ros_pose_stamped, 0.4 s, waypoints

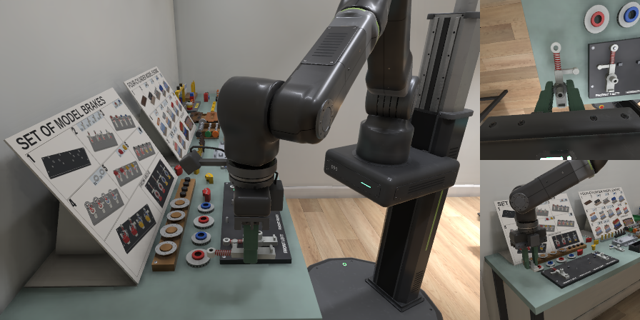R 636 256 88, 0 0 -100, -44 -90 0, 21. Base. Camera 825 612 405, -40 -83 -38, -90 43 0
pose: {position: {x: 0.6361, y: 0.2557, z: 0.0881}, orientation: {x: 0.974, y: -0.228, z: 0.001, w: 0.002}}
gripper: {position: 0.0209}
base: {forward: 0.0000, left: 0.0000, turn_left: 0.000}

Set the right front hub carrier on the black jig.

pose: {position: {x: 0.5522, y: 0.1153, z: 0.0933}, orientation: {x: 0.976, y: -0.217, z: -0.001, w: 0.004}}
gripper: {position: 0.0000}
base: {forward: 0.0001, left: 0.0000, turn_left: 0.000}
